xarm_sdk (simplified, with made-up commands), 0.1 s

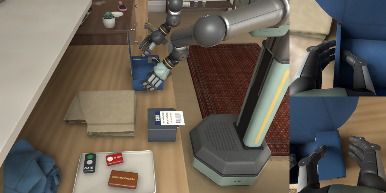R 608 -59 100, 66 3 -75, -3 -100 -7, 58, tips 0 -38 145, 23 38 147, 0 38 147, -23 37 147. L 602 160 36, 69 7 -72, 7 -100 -3, 4, tips 0 11 143, 23 -11 146, 0 -11 146, -23 -10 145. Base. Camera 601 1086 721, 0 -77 -64, -100 1 -1
right.set_servo_cartesian([607.5, -59.3, 99.9, -175.0, -40.8, -4.8])
right.set_gripper_position(391)
right.move_thumb(0.0, -38.0, 145.1)
right.move_index(23.0, 37.6, 146.9)
right.move_middle(0.0, 37.6, 146.7)
right.move_ring(-23.0, 37.2, 146.6)
left.set_servo_cartesian([602.3, 159.9, 35.7, -177.6, -44.2, 2.3])
left.set_gripper_position(25)
left.move_thumb(0.0, 10.6, 143.4)
left.move_index(23.0, -11.4, 145.7)
left.move_middle(0.0, -10.8, 145.6)
left.move_ring(-23.0, -10.5, 145.2)
base.move(0.0, 0.0, 0.0)

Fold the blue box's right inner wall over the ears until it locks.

right.set_servo_cartesian([615.8, -53.0, 80.6, -179.1, -44.4, 1.5])
right.set_gripper_position(370)
right.move_thumb(0.0, -35.0, 145.1)
right.move_index(23.0, 35.6, 146.9)
right.move_middle(0.0, 36.6, 146.7)
right.move_ring(-23.0, 36.2, 146.6)
left.set_servo_cartesian([602.4, 158.8, 34.8, -177.5, -44.0, 2.1])
left.set_gripper_position(0)
left.move_thumb(0.0, -8.1, 133.9)
left.move_index(23.0, -0.6, 141.3)
left.move_middle(0.0, 2.7, 139.8)
left.move_ring(-23.0, 2.0, 139.6)
